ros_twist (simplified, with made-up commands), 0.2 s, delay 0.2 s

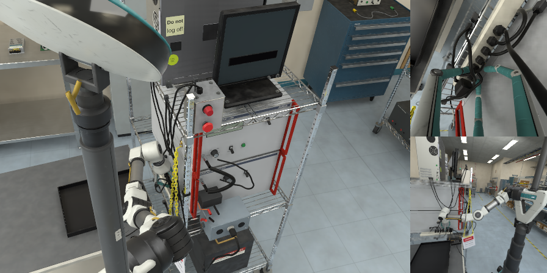R 528 -657 92, -8 -33 -94, -32 -88 34, 33, tips 0 -23 199, 19 11 199, -21 11 200. Base. Camera -455 211 1608, 50 -55 -67, -70 -71 6

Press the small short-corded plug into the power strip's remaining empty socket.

twist: {linear: {x: 0.006, y: 0.001, z: 0.009}, angular: {x: -0.21, y: 0.24, z: 0.08}}
gripper: {position: 0.034}
thumb: {thumb_x: 0.000, thumb_y: 0.008, thumb_z: -0.004}
index: {index_x: 0.000, index_y: 0.000, index_z: 0.000}
middle: {middle_x: 0.000, middle_y: 0.000, middle_z: 0.000}
cmd_vel: {linear: {x: 0.000, y: 0.000}, angular: {z: 0.00}}
